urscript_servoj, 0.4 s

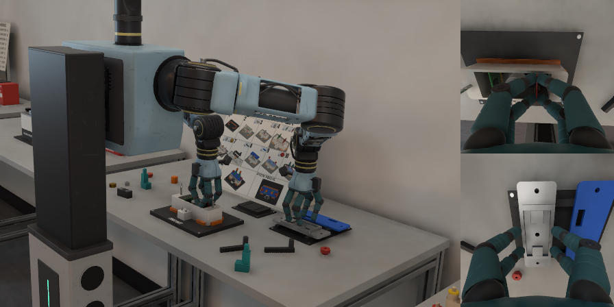R joints 81 36 -109 85 -96 66 -129, 499 -178 870, 0 0 -100, 100 0 0, 44, tips 19 -31 131, 19 29 131, -19 29 131, -19 -29 131. L joints 80 24 -111 114 -109 73 5, 333 44 884, 0 3 -100, 1 -100 -3, 0, tips 18 5 130, 19 -6 130, -19 -7 130, -19 5 130. Torso joints 771. Base. Camera -663 -1141 1422, 66 71 -25, 74 -67 4
servoj([1.4216, 0.6336, -1.8975, 1.4910, -1.6670, 1.1476, -2.2483]) # right
rq_move(154) # right
set_thumb([0.019, -0.031, 0.131]) # right
set_index([0.019, 0.029, 0.131]) # right
set_middle([-0.019, 0.029, 0.131]) # right
set_ring([-0.019, -0.029, 0.131]) # right
servoj([1.4038, 0.4242, -1.9311, 1.9930, -1.9035, 1.2815, 0.0937]) # left
rq_move(255) # left
set_thumb([0.018, 0.005, 0.130]) # left
set_index([0.019, -0.006, 0.130]) # left
set_middle([-0.019, -0.007, 0.130]) # left
set_ring([-0.019, 0.005, 0.130]) # left
set_torso([0.771])
set_base([0.000, 0.000, 0.0000])

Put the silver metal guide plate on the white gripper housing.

servoj([1.3759, 0.6018, -1.9075, 1.4377, -1.6847, 1.1073, -2.2562]) # right
rq_move(78) # right
set_thumb([0.019, -0.047, 0.131]) # right
set_index([0.019, 0.047, 0.131]) # right
set_middle([-0.019, 0.047, 0.131]) # right
set_ring([-0.019, -0.047, 0.131]) # right
servoj([1.4027, 0.4242, -1.9321, 1.9915, -1.9044, 1.2802, 0.0929]) # left
set_thumb([0.018, -0.012, 0.121]) # left
set_index([0.019, 0.023, 0.111]) # left
set_middle([-0.019, 0.021, 0.111]) # left
set_ring([-0.019, -0.021, 0.113]) # left
set_base([0.000, 0.000, 0.0001])
